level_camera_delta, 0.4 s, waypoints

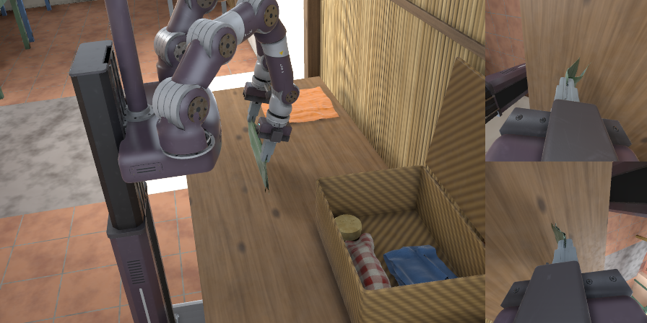R 7 838 1310, -31 95 -4, -94 -31 -15, 3. L -33 835 1562, -31 95 -5, 94 32 13, 3. Base. Camera 1011, -4 54 84, 100 8 0

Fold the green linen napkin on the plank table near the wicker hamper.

R500500501500500499503 L499500501500500499502 B530434498
